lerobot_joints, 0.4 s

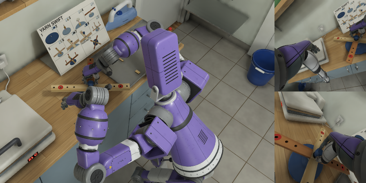R joints 138 32 -94 111 75 -66 55, 517 7 134, -1 0 -100, 87 50 -1, 16, tips 14 26 124, 16 68 125, 6 44 64, -10 42 56. L joints 152 72 -60 120 100 -111 50, 375 279 336, 0 0 -100, -100 0 0, 96, tips 15 12 123, 21 -106 124, 4 -106 125, -13 -107 122. Torso joints 342. Base. Camera -130 843 1465, 25 -55 -80, -86 -50 8
{"right_j1.pos": 137.8, "right_j2.pos": 32.3, "right_j3.pos": -94.4, "right_j4.pos": 111.3, "right_j5.pos": 74.6, "right_j6.pos": -65.6, "right_j7.pos": 55.1, "right_grip.pos": 16, "right_thumb_x.pos": 13.9, "right_thumb_y.pos": 25.8, "right_thumb_z.pos": 124.3, "right_index_x.pos": 16.0, "right_index_y.pos": 68.5, "right_index_z.pos": 125.5, "right_middle_x.pos": 6.3, "right_middle_y.pos": 44.2, "right_middle_z.pos": 63.7, "right_ring_x.pos": -10.2, "right_ring_y.pos": 42.0, "right_ring_z.pos": 56.1, "left_j1.pos": 152.1, "left_j2.pos": 71.7, "left_j3.pos": -60.4, "left_j4.pos": 120.4, "left_j5.pos": 100.0, "left_j6.pos": -110.7, "left_j7.pos": 50.0, "left_grip.pos": 100, "left_thumb_x.pos": 15.0, "left_thumb_y.pos": 12.1, "left_thumb_z.pos": 123.0, "left_index_x.pos": 21.1, "left_index_y.pos": -105.7, "left_index_z.pos": 124.2, "left_middle_x.pos": 4.0, "left_middle_y.pos": -106.2, "left_middle_z.pos": 125.3, "left_ring_x.pos": -12.5, "left_ring_y.pos": -106.9, "left_ring_z.pos": 121.6, "t1.pos": 342.4, "forward.pos": 0.0, "left.pos": 0.0, "turn_left.pos": 0.0}

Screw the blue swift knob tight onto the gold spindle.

{"right_j1.pos": 142.6, "right_j2.pos": 15.7, "right_j3.pos": -98.7, "right_j4.pos": 104.9, "right_j5.pos": 73.9, "right_j6.pos": -95.5, "right_j7.pos": 110.6, "right_grip.pos": 1, "right_thumb_x.pos": 17.8, "right_thumb_y.pos": 41.7, "right_thumb_z.pos": 120.3, "right_index_x.pos": 17.5, "right_index_y.pos": 50.9, "right_index_z.pos": 120.5, "right_middle_x.pos": 6.3, "right_middle_y.pos": 44.1, "right_middle_z.pos": 63.0, "right_ring_x.pos": -10.1, "right_ring_y.pos": 41.5, "right_ring_z.pos": 56.3, "left_j1.pos": 152.1, "left_j2.pos": 71.7, "left_j3.pos": -60.4, "left_j4.pos": 120.4, "left_j5.pos": 100.0, "left_j6.pos": -110.7, "left_j7.pos": 50.0, "left_grip.pos": 100, "left_thumb_x.pos": 15.0, "left_thumb_y.pos": 12.1, "left_thumb_z.pos": 123.0, "left_index_x.pos": 21.1, "left_index_y.pos": -105.7, "left_index_z.pos": 124.2, "left_middle_x.pos": 4.0, "left_middle_y.pos": -106.2, "left_middle_z.pos": 125.3, "left_ring_x.pos": -12.5, "left_ring_y.pos": -106.9, "left_ring_z.pos": 121.6, "t1.pos": 342.6, "forward.pos": -0.2, "left.pos": -0.1, "turn_left.pos": 0.0}
